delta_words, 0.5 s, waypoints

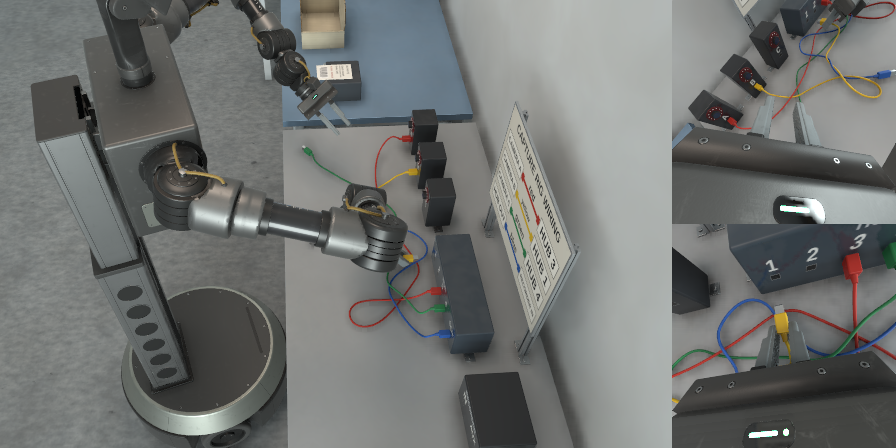R 179 1314 946, 64 77 4, 7 0 -100, 15. L 20 1169 1286, 67 56 -48, -74 48 -47, 28. Base. Camera 2139, 0 78 63, 100 0 0

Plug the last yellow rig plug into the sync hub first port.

R right 3 down 2 near 1 tipaway 0 close 15 L left 14 up 3 away 24 tipnear 7 ccw 20 tipleft 6 B500500500
